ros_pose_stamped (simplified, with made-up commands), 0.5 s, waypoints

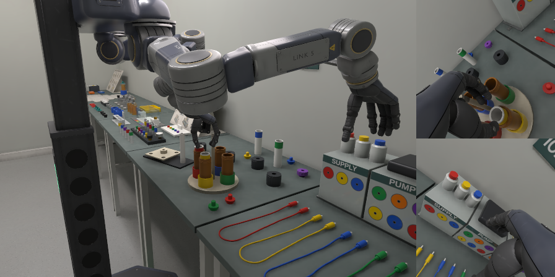R 451 -572 1063, 0 0 -100, 100 0 0, 96, tips 15 -12 123, 21 106 124, 4 106 125, -13 107 122, -28 104 102. L 276 -142 950, 1 1 -100, -99 14 -1, 37, tips 15 -21 125, 24 -73 125, 6 -73 126, -10 -40 62, -22 -39 57. Base. Camera -179 -942 1245, 48 83 -29, 86 -51 -1
right_pose: {position: {x: 0.4512, y: -0.5722, z: 1.0633}, orientation: {x: -0.709, y: -0.706, z: 0.001, w: 0.001}}
right_gripper: {position: 0.0960}
right_thumb: {thumb_x: 0.0150, thumb_y: -0.0120, thumb_z: 0.1231}
right_index: {index_x: 0.0211, index_y: 0.1057, index_z: 0.1242}
right_middle: {middle_x: 0.0040, middle_y: 0.1063, middle_z: 0.1253}
right_ring: {ring_x: -0.0125, ring_y: 0.1067, ring_z: 0.1216}
right_little: {little_x: -0.0281, little_y: 0.1044, little_z: 0.1022}
left_pose: {position: {x: 0.2756, y: -0.1421, z: 0.9503}, orientation: {x: -0.657, y: 0.754, z: 0.000, w: 0.008}}
left_gripper: {position: 0.0367}
left_thumb: {thumb_x: 0.0152, thumb_y: -0.0211, thumb_z: 0.1245}
left_index: {index_x: 0.0240, index_y: -0.0731, index_z: 0.1253}
left_middle: {middle_x: 0.0063, middle_y: -0.0727, middle_z: 0.1257}
left_ring: {ring_x: -0.0096, ring_y: -0.0399, ring_z: 0.0621}
left_little: {little_x: -0.0217, little_y: -0.0392, little_z: 0.0573}
base: {forward: 0.0000, left: 0.0000, turn_left: 0.000}

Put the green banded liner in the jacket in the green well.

right_pose: {position: {x: 0.4508, y: -0.5722, z: 1.0631}, orientation: {x: -0.709, y: -0.706, z: 0.001, w: 0.000}}
left_pose: {position: {x: 0.3426, y: -0.1381, z: 1.0084}, orientation: {x: -0.657, y: 0.754, z: 0.000, w: 0.009}}
left_gripper: {position: 0.0408}
left_thumb: {thumb_x: 0.0152, thumb_y: -0.0186, thumb_z: 0.1245}
left_index: {index_x: 0.0240, index_y: -0.0743, index_z: 0.1253}
left_middle: {middle_x: 0.0063, middle_y: -0.0747, middle_z: 0.1257}
left_ring: {ring_x: -0.0097, ring_y: -0.0397, ring_z: 0.0662}
left_little: {little_x: -0.0217, little_y: -0.0392, little_z: 0.0593}
